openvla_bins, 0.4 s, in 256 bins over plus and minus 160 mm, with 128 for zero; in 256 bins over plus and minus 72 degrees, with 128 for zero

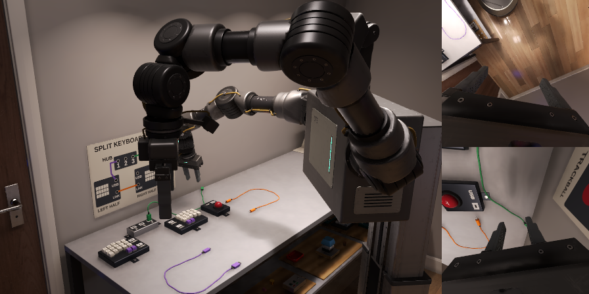R -125 139 1873, 15 82 56, -89 -14 43, 43. L -99 93 769, 0 95 30, 7 30 -95, 110. Base. Camera 816, 0 -95 -30

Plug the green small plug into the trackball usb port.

148 132 185 156 88 110 99 128 128 128 128 128 128 255 128 128 128
